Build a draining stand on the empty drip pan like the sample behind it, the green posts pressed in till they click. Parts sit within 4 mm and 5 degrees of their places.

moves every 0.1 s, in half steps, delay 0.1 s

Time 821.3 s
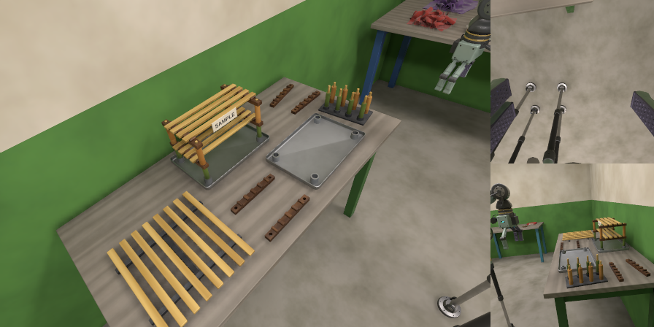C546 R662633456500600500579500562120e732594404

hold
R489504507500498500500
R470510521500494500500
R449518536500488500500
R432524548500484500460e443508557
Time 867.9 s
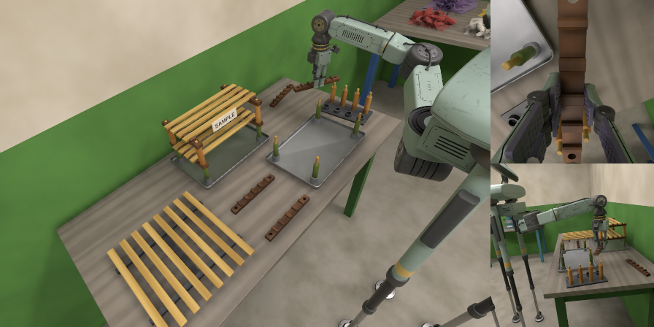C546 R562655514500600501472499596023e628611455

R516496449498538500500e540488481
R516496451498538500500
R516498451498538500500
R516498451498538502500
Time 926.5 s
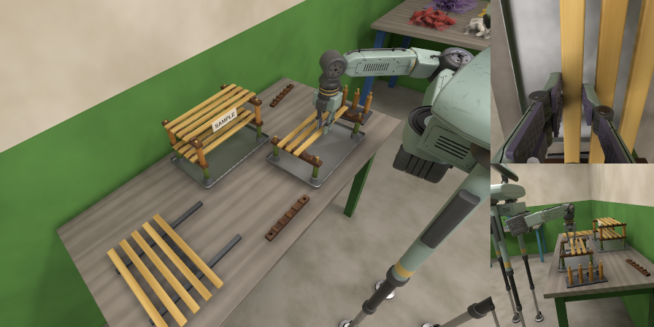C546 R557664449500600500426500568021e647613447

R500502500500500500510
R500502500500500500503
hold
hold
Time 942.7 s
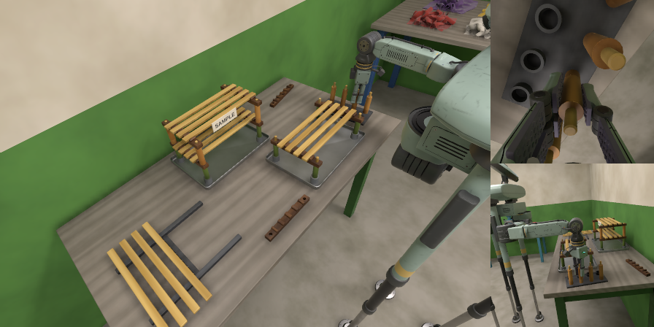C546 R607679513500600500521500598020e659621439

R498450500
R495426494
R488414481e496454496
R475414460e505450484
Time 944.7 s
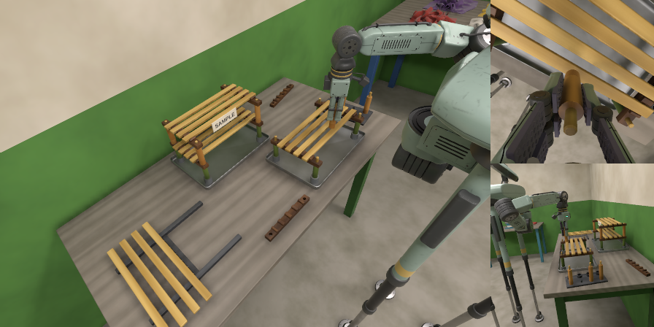C546 R559644437501600501520499598020e647593439

R440496406e422502547
R443498413e416506547
R450498423e416506539
R461498436e432498524
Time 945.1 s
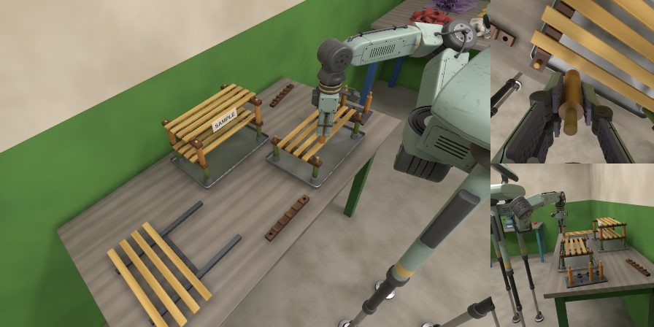C546 R548643420501600501521499598020e634593446

R470498451e444500519
R482498474e467506513
hold
hold
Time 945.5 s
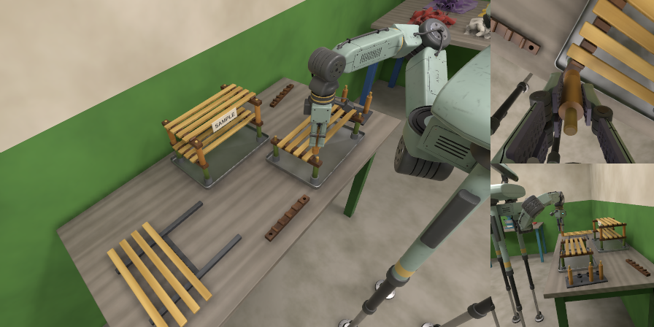C546 R542643409500600500521500598020e622593451

hold
hold
hold
hold
R508508499
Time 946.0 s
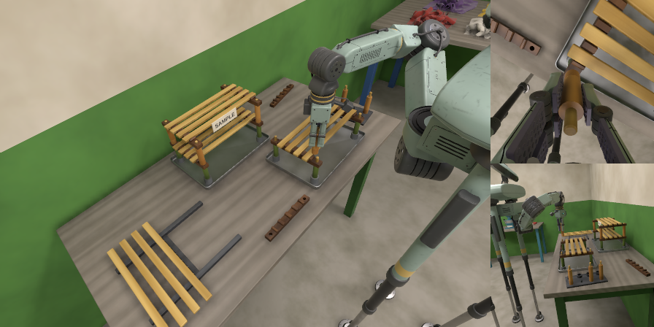C546 R542643410500600500521500598020e622593451

R516518497498500502500
R514520497
R508518499
R502518500
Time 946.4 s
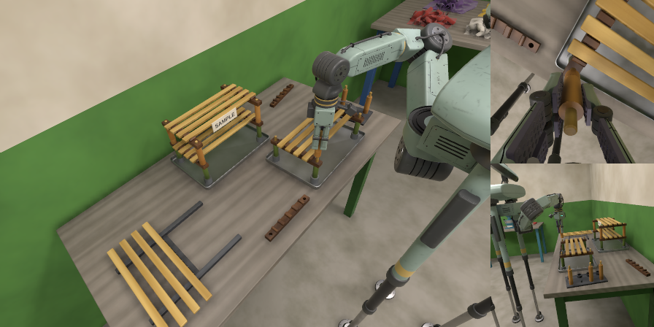C546 R545647409499600499521501598020e625596451

R500518500
R500520500
R500522500
R500522500
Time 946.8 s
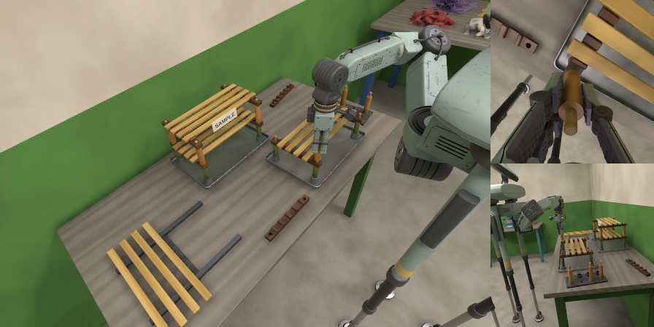C546 R545652409499600499521501598020e625598452

R500518500
hold
hold
R500502500500500500511
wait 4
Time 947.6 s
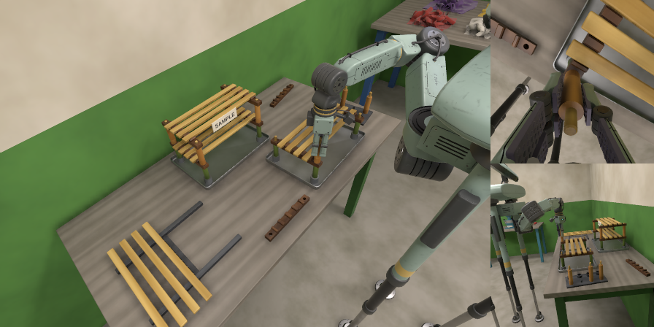C546 R545654409499600499521501598020e625599452

hold
hold
R500500500
hold
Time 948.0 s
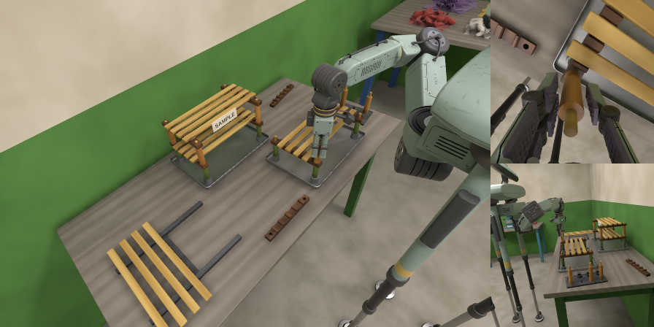C546 R545654409499600499521501598031e625599452

hold
R500478500
R500454500502500498504e499470490
R500430500
R502420504
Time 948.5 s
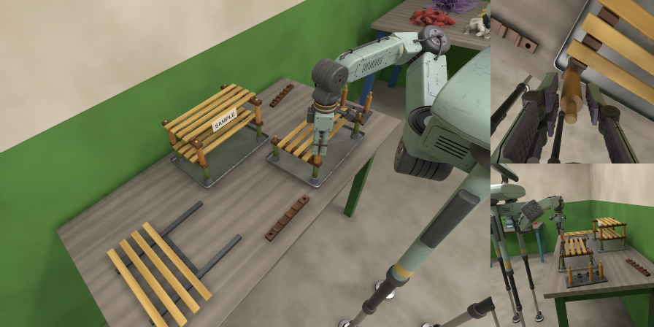C546 R545649409500600500521500598032e625596451

R514432529
R527454559500502500500
R535484577500504500500e557530491
R540504590500504500500e565534486
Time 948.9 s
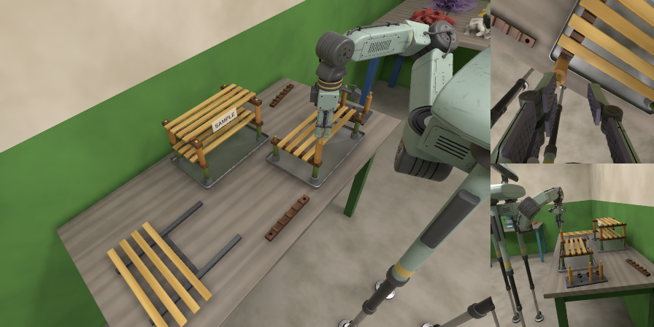C546 R548635415499600500521500598035e629595449

R542516596500504500500e571518472
R542520594500504498500e565508470
R544522594502504498500e559494463
R544524592502504500500e551502468
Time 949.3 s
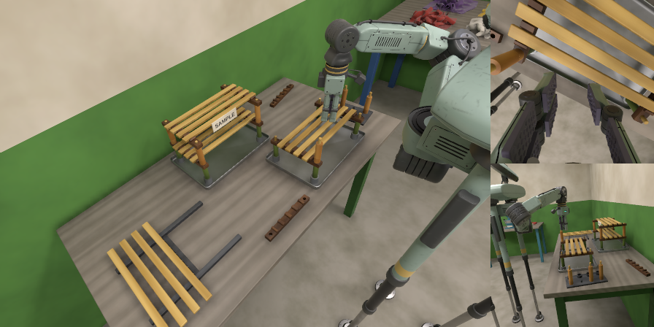C546 R557637436500600499524501597035e644600444

R544524596502506500500e538520481
R540524592e525510484
R540524592502504498500e524494480
R542524592502504500500e517502487
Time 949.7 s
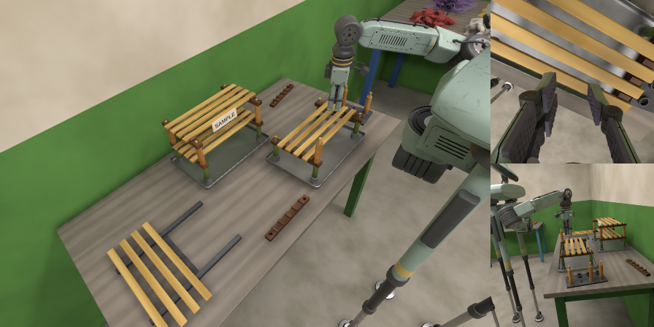C546 R566642456500600499527501596035e653602439

R544524594502504500500e512518497
R540524594502504500500e506520503
R540524592502504500500e501522506
R540524594502504500500e497522510
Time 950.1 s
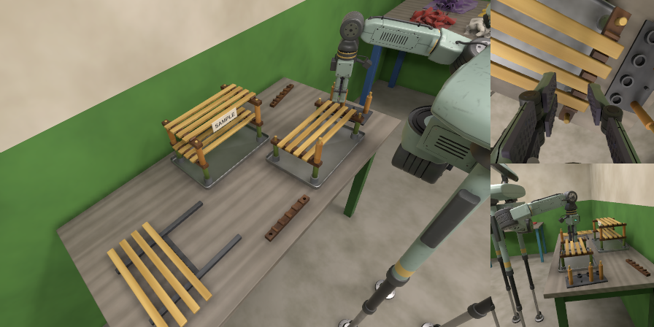C546 R577648479499600499531501595035e655605438

R540524592502504498500e491518513
R540526592502504498500e487514515
R540526594502504500500e482512517
R540524594502504500500
